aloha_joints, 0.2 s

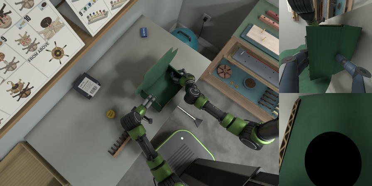R joints -7 -15 96 -65 -52 -36, 534 -257 31, 81 0 -59, -4 100 -5, 3, tips 0 -15 142, 12 6 142, -12 5 145. L joints -9 0 103 23 -91 -69, 488 -7 125, 17 -89 -42, -2 43 -90, 52, tips 0 36 145, 12 -34 146, -12 -34 147. Torso joints 740. Base. Camera 328 210 1159, 22 -18 -96, -66 -75 -1
[-0.160, -0.006, 1.793, 0.395, -1.594, -1.213, 0.42, 0.000, 0.036, 0.145, 0.012, -0.034, 0.146, -0.012, -0.034, 0.147, -0.123, -0.256, 1.672, -1.134, -0.908, -0.630, 0.03, 0.000, -0.015, 0.142, 0.012, 0.006, 0.142, -0.012, 0.005, 0.145, 0.740, 0.000, 0.000, 0.000]

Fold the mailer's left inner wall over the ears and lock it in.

[-0.088, -0.019, 1.810, 0.367, -1.633, -1.280, 0.40, 0.000, 0.033, 0.145, 0.012, -0.033, 0.147, -0.012, -0.034, 0.147, -0.123, -0.254, 1.628, -1.170, -0.879, -0.563, 0.00, 0.000, 0.007, 0.131, 0.012, -0.003, 0.138, -0.012, -0.014, 0.135, 0.739, 0.000, 0.000, 0.000]
